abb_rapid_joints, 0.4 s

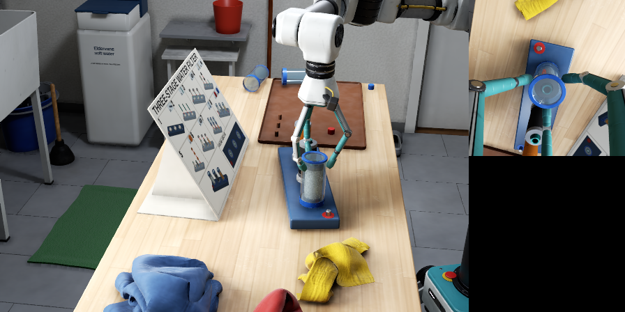R joints 105 -7 -94 46 -80 93 -100, 614 178 957, 0 0 -100, 89 -45 0, 53, tips 0 -33 200, 29 17 199, -28 16 200. Torso joints 281. Base. Camera 1021 1438 1642, -16 -88 -46, -98 18 0
MoveAbsJ [104.8,-6.8,-94.3,46.1,-79.7,92.6,-100.3], vmax, fine, tool0;
g_MoveTo 53.1;
Set_thumb [0.0,-32.6,199.8];
Set_index [29.4,17.1,199.3];
Set_middle [-27.9,15.9,199.8];
Set_torso [281.1];
Set_base [0.0,0.0,0.0];

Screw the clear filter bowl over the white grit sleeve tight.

MoveAbsJ [105.0,-6.6,-94.8,46.6,-79.3,92.0,-84.5], vmax, fine, tool0;
g_MoveTo 34.8;
Set_thumb [0.0,-11.7,193.5];
Set_index [2.6,1.6,191.1];
Set_middle [-3.1,1.5,191.2];
Set_base [-0.1,-0.1,0.0];
